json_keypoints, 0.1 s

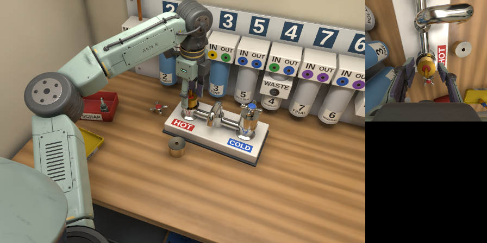R 780 1 114, 0 1 -100, -98 19 0, 54. Camera 154 -195 689, 65 23 -72, 34 -94 1
{"arm": {"points": [780.5, 0.8, 234.1, 816.8, -5.7, 114.1, 744.2, 8.6, 114.2]}}

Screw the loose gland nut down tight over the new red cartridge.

{"arm": {"points": [780.1, 0.1, 234.1, 814.6, 13.3, 114.1, 745.0, -11.9, 114.2]}}
